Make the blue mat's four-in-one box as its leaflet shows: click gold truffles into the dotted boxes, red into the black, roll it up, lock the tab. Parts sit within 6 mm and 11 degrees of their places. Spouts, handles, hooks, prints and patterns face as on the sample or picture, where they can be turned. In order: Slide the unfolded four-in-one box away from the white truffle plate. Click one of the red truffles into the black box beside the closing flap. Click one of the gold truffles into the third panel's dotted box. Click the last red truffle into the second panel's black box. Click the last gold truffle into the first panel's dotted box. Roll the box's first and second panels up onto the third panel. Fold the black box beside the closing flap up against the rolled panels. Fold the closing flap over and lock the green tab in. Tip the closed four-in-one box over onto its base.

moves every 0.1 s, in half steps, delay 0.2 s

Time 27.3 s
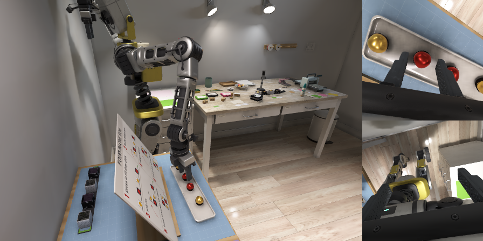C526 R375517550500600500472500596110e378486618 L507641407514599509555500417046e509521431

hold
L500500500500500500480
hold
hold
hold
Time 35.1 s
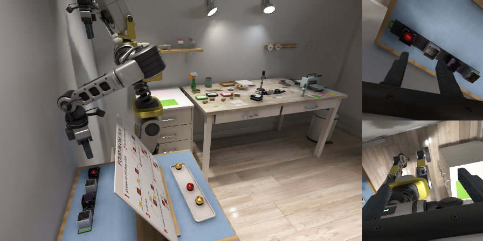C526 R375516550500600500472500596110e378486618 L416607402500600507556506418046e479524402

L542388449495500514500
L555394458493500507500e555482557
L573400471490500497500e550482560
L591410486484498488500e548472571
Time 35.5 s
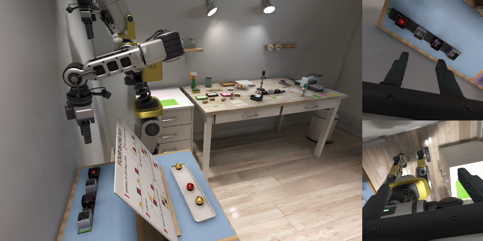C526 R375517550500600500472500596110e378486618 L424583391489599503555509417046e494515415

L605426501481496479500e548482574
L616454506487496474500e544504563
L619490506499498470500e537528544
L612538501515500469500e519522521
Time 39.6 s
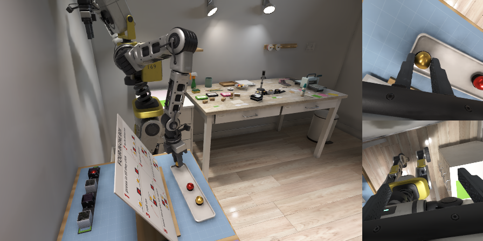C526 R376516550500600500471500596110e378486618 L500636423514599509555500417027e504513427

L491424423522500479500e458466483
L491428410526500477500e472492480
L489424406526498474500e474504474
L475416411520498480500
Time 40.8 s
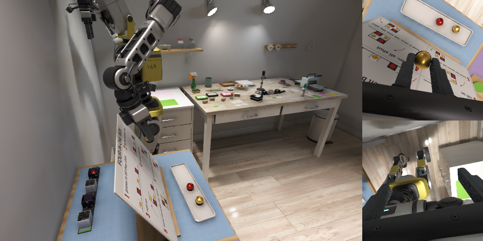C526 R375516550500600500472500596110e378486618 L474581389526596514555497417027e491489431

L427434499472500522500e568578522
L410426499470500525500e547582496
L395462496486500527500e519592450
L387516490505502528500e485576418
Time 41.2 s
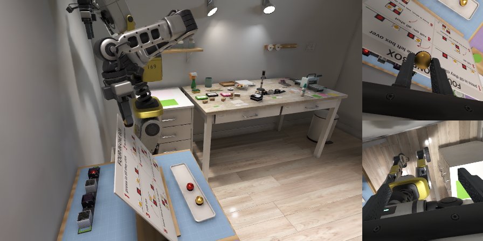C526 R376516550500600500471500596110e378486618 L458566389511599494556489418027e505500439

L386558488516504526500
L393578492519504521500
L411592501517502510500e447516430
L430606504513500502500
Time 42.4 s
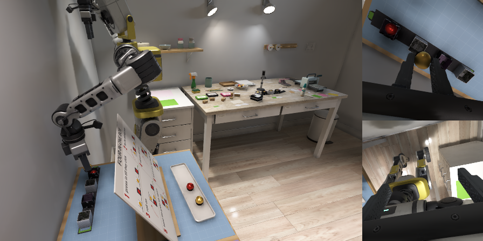C526 R375516550500600500472500596110e378486618 L416620393507599509557503418027e476528400

L495552504500500497500
L499534502
L500518500
hold
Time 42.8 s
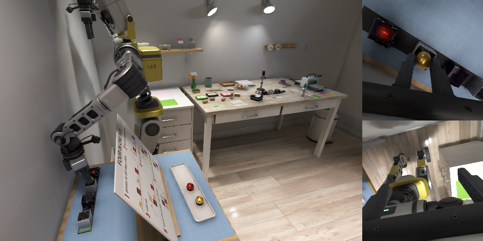C526 R375516550500600500472500596110e378486618 L413635394513599509557500418027e465538396

hold
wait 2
L500498500500500500506
hold
hold
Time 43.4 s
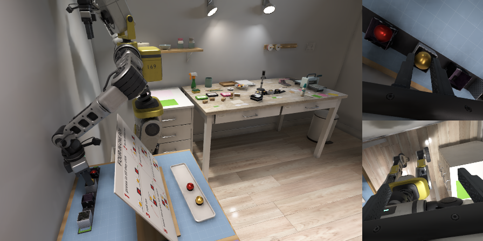C526 R375516550500600500472500596110e378486618 L413636394513599509557500418027e464539396

hold
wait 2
L500500500500500500467
hold
hold
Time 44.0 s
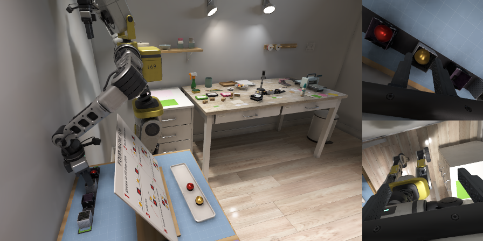C526 R375516550500600500472500596110e378486618 L414636394513599509557500418033e464539396

hold
L500504500
L500510500
L500516500
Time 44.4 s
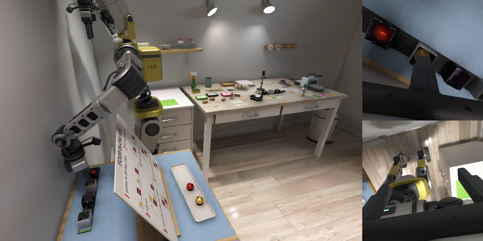C526 R375516550500600500472500596110e378486618 L414636394513599509557500418000e464539396

L500516500
L500514500
hold
L502502501
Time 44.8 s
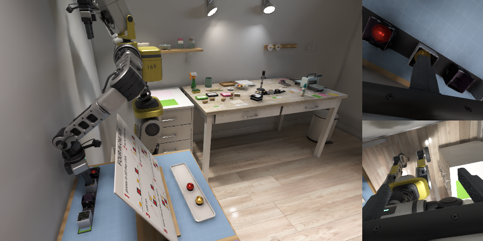C526 R375516550500600500472500596110e378486618 L413639394513599509557500418000e463540396

L502482501
L502468501
L500476500
L500492500
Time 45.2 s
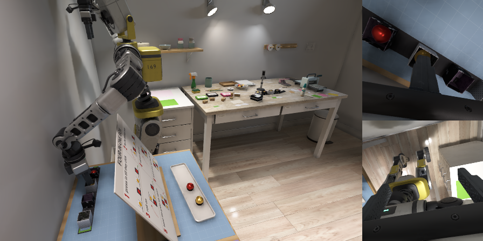C526 R375517550500600500472500596110e378486618 L413637394513599509557500418000e463539396

hold
hold
L500484500500500500540
L501462498500500503540
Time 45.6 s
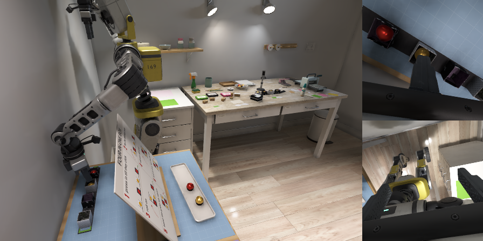C526 R375516550500600500472500596110e378486618 L414634394513599509557500418000e465538396

L509430494500500507537
L518404488498500513500e566446525
L523388485497500518500e579442537
L526380484497500518500e581446545
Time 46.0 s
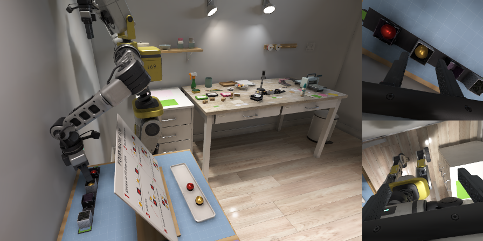C526 R375517550500600500472500596110e378486618 L414626394511599509557501418046e469533398

L527376483497500518500e576450552
L529378484497500518500e571462556
L535380486497500515500e567472558
L544382487495500511500
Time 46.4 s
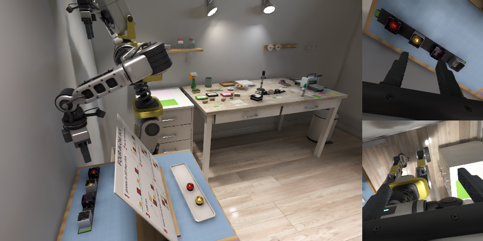C526 R375516550500600500472500596110e378486618 L420601390497600506556506418046e486521407

L562392493489500502500
L582404499486498492500
L600416505481498482500
L610434507480498476500e547494573
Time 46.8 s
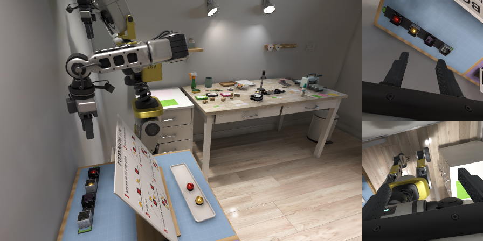C526 R375516550500600500472500596110e378486618 L429576388490599501556506417046e499515420

L613484507495498472500e534512552
L614536503515498472500e518508530
L607572498528498471500e503498507
L600586498535498471500
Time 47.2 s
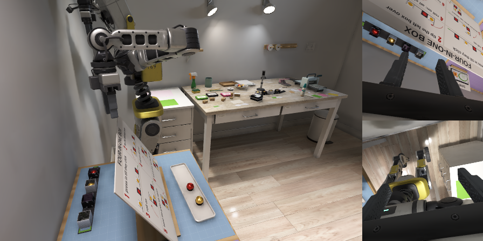C526 R375517550500600500472500596110e378486618 L452564389505599490557489418046e509513435

L594592499537500472500
L594592499536500474500e475494460
L593590497532498476500e473502456
L592590499527498480500e475518455
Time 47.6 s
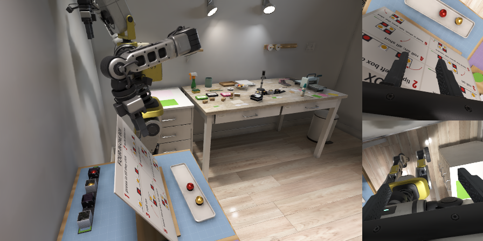C526 R375516550500600500472500596110e378486618 L474581389525596514556497417046e508513433

L588594501515500489500e491528474
L582598502502500501500
L574602506486500517500
L566604510473502527500
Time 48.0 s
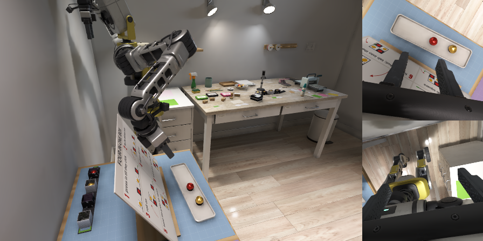C526 R375516550500600500472500596110e378486618 L493600389537587532557506418046e504516426

L558602512468502531500e541530556
L547594509469500530500e525520537
L529570504479500519500e507510510
L512546501490500507500e499512494
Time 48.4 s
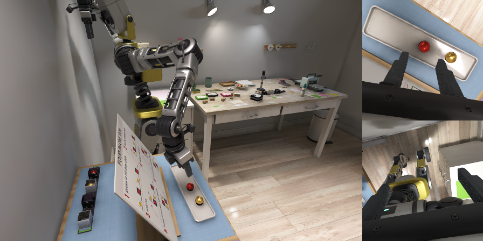C526 R376516550500600500471500596110e378486618 L508623391522596518556503417046e511523434

L500522500
L500506500
hold
hold
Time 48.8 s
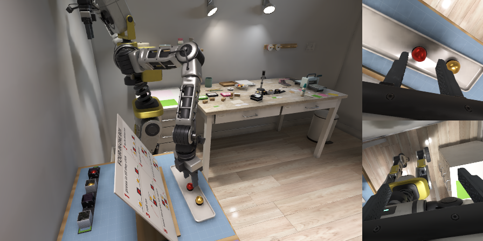C526 R375517550500600500472500596110e378486618 L512634392513599509556500417046e512526434

L497500505
L494500508e495488494
L495500507e495488494
Le496494495
hold
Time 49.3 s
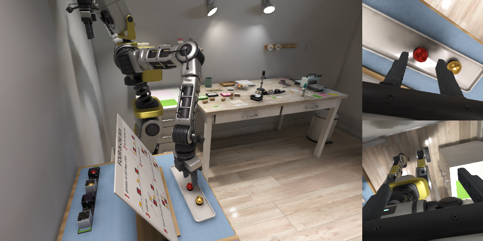C526 R375516550500600500472500596110e378486618 L512634393513599509556500417046e511524434

hold
L500514500
L500530500
L498536499
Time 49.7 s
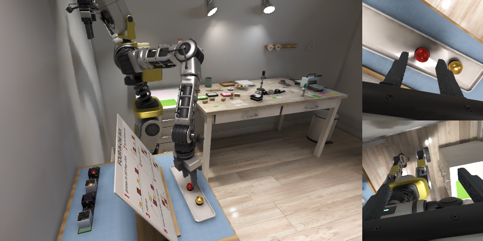C526 R375516550500600500472500596110e378486618 L511634393513599509556500417046e511524433

L500532500
L500520500
hold
hold
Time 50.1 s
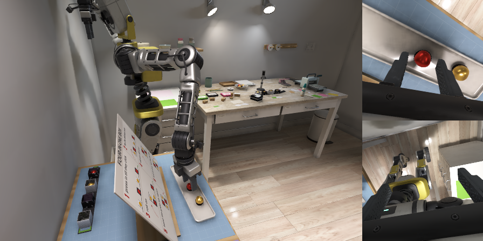C526 R375516550500600500472500596110e378486618 L511641393513599509556500417046e510529431

hold
L500500500500500500479
hold
hold
hold
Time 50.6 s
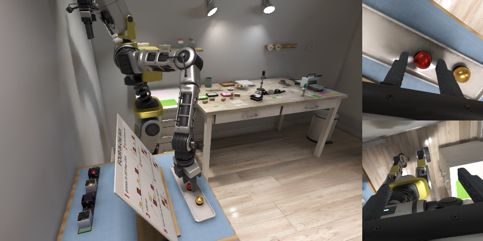C526 R375516550500600500472500596110e378486618 L511641393513599509556500417041e510529431

L500490500
L500474500
L494448498502500497500
L486416495509500491500
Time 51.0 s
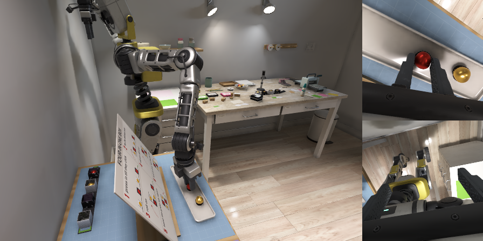C526 R375516550500600500472500596110e378486618 L511641393513599509556500417027e510529431

L471396492520500482500
L455390487531500470500
L439392486533500467500e445458446
L430394487526498474500
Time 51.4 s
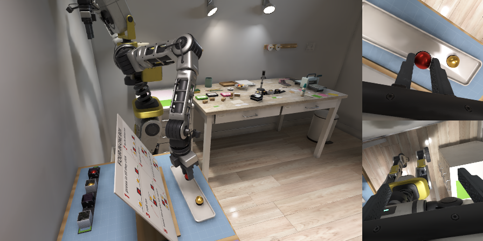C526 R376516550500600500472500596110e378486618 L508624392520597515556502417027e507517430

L425396491513498485500
L417400495497500498500
L412404499483502510500
L408408501473500520500
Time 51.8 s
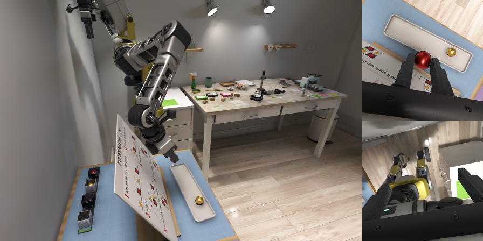C526 R375516550500600500472500596110e378486618 L494601389537587532557506418027e498508423

L406408501467500526500
L403408502464500526500e535496557
L403410502464502526500e545538540
L401410501465502529500e545576513
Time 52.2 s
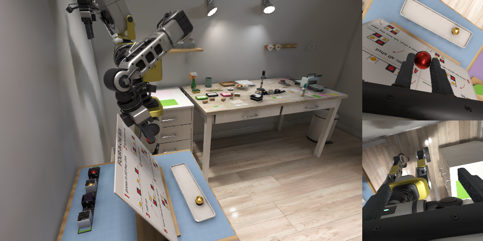C526 R375516550500600500472500596110e378486618 L475581389527595515556497417027e501500433

L396436497475500529500e524590470
L387484493492500531500e491568440
L380532488508502530500e467546425
L384564486517502524500e453522425
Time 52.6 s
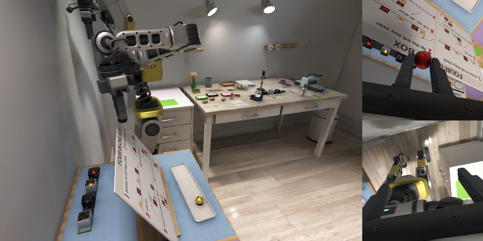C526 R376516550500600500472500596110e378486618 L454564389508599491556488418027e509512435

L403584485520502517500
L425600481516502509500
L449612476510500497500
L469622475507500487500
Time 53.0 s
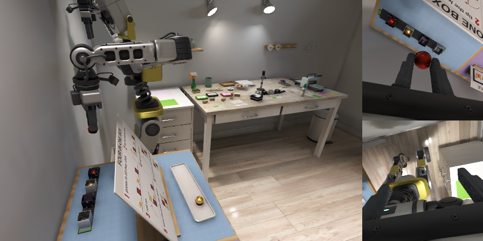C526 R375517550500600500472500596110e378486618 L430575387491600501556506417027e500519419

L481626474503500482500
L487626474501500481500
L487624474501500481500
L487622474501500481500
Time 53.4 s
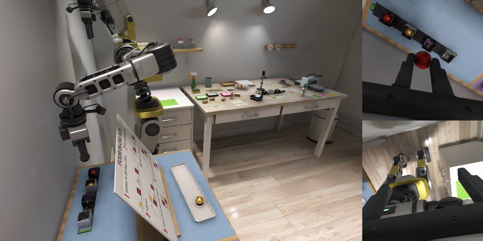C526 R375516550500600500472500596110e378486618 L422600382498600507556507418027e486524406

L489610477502500484500
L493588485500500490500
L497562493
L500540497498500499500
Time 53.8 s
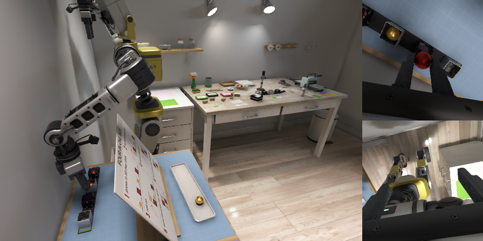C526 R375516550500600500472500596110e378486618 L419626377511599509557501418027e469534398

L500522500
L500508500
hold
hold
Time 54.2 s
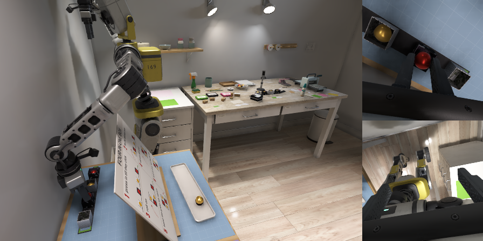C526 R375516550500600500472500596110e378486618 L419636376513599509557500418027e464539396

L500500500500500500506
hold
hold
hold
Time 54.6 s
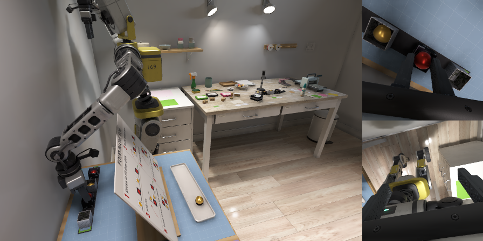C526 R375516550500600500472500596110e378486618 L419636376513599508557500418033e464539396

hold
hold
L500500500500500500467
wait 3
L500502500
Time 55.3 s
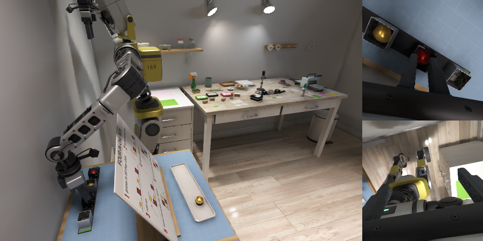C526 R375516550500600500472500596110e378486618 L419636376513599509557500418004e464539396

L499510502
L499516502
L500516500
L500512500
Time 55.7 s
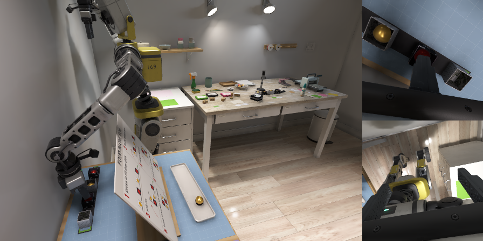C526 R375516550500600500472500596110e378486618 L419637376513599509557500418000e463539396

hold
L500498500
L500478500
L500468500
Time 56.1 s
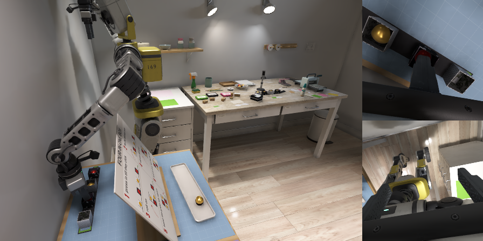C526 R376517550500600500472500596110e378486618 L419639376513599508557499418000e462540396

hold
L500494500
hold
hold
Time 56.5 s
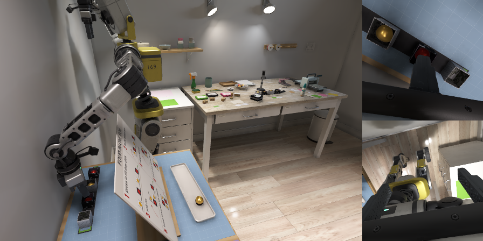C526 R376516550500600500472500596110e378486618 L419634376513599508557499418000e464538396

hold
L499482502500500500540
L500462503500500503540
L506428509499500509531
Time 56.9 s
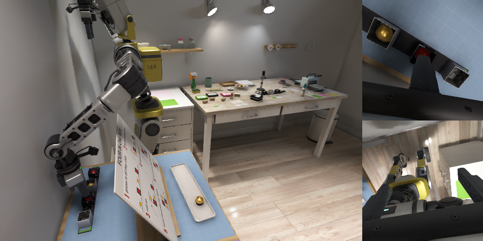C526 R375516550500600500472500596110e378486618 L419634376513599509557500418000e465538396

L512400518498500513500e570452526
L515382523497500518500e584452538
L516378526499500519500e585456546
L516374526499500519500
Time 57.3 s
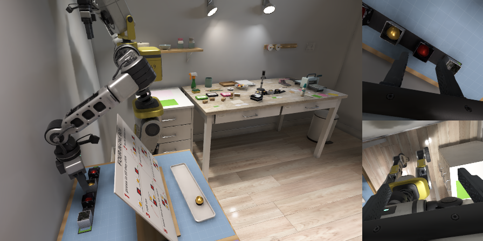C526 R375516550500600500472500596110e378486618 L420620378507599507557502418046e474531399

L516374526497500518500
L524376525497500515500
L540380523493500510500
L564392521488500499500
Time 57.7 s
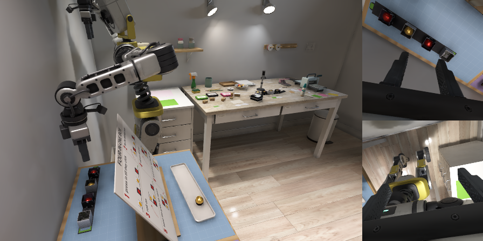C526 R375517550500600500472500596110e378486618 L423593383493600505556508418046e491522410

L586406517484498488500
L606422514482496480500e549476576
L617442512484498474500
L616496506501498471500
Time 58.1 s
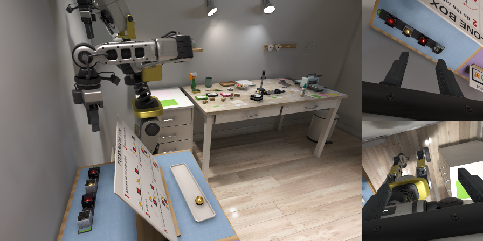C526 R375517550500600500472500596110e378486618 L436570388493600496556501417046e503516424

L610552500522498469500
L603584497534498470500
L600592498537500472500
L599592499537500472500e484508467
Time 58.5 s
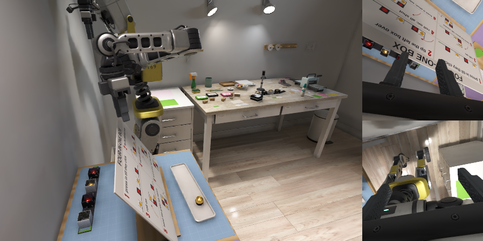C526 R376516550500600500472500596110e378486618 L460568389512599496557490418046e510513436

L597592498536498474500e480516456
L593592493531498478500e478520455
L593592487522500483500e482524463
L592592482509500494500e493532478
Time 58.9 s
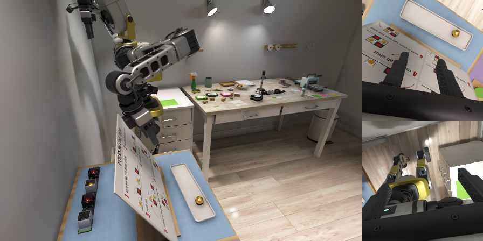C526 R375516550500600500471500596110e378486618 L481588389531592523556502417046e507514430

L587594474495500507500
L584594464482500519500
L581594459473502527500
L575592460469502530500
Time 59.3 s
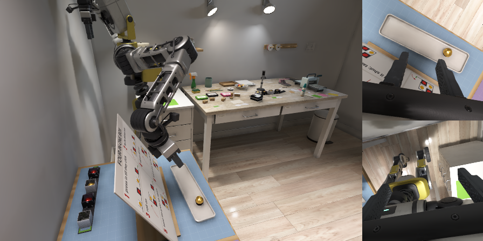C526 R375517550500600500472500596110e378486618 L501608386535588532557507418046e505521425

L564586462469500527500
L539568473477500518500
L514548488
L502524494
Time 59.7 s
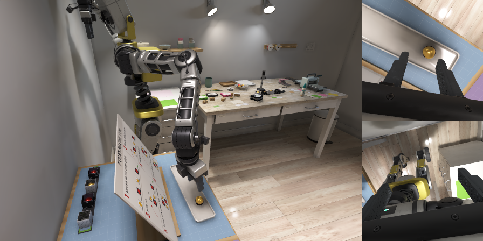C526 R376516550500600500472500596110e378486618 L517627378517598513556502417046e510534431

L500508497
hold
hold
L498514499
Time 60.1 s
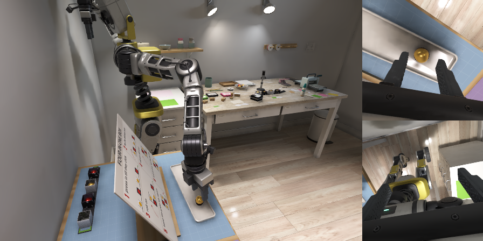C526 R375516550500600500472500596110e378486618 L519634376514599509556500417046e511539431

L497528500
L498536499
L500532500
L498520499
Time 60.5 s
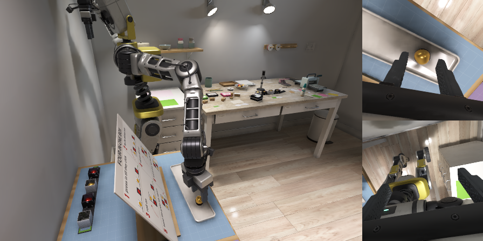C526 R375517550500600500472500596110e378486618 L519637376514599509556500417046e510541430

hold
hold
hold
L500500500499500502479
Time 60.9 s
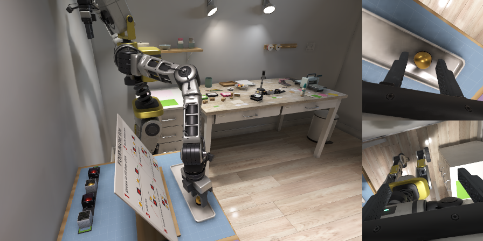C526 R375516550500600500472500596110e378486618 L519641376514599509556500417046e509544429

hold
L500500500500500500500
hold
hold
hold
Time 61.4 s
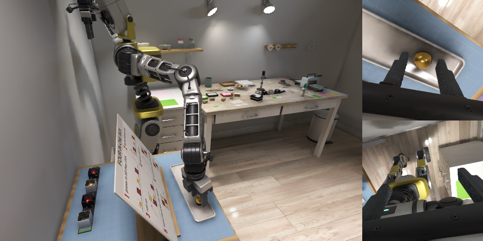C526 R375516550500600500472500596110e378486618 L519641376513599508556500417046e509544430

L500490500
L500476500
L492450504504500498500
L480420510507500493500
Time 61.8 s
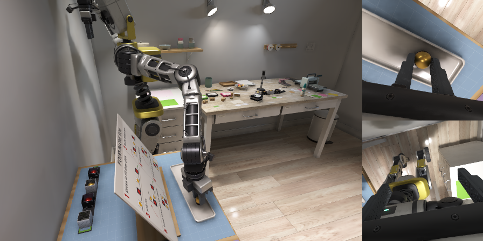C526 R375516550500600500472500596110e378486618 L519641376513599508556500417027e509544430

L462404519516500484500
L441402531526500474500e480428476
L426406538531500470500
L421406539529498474500
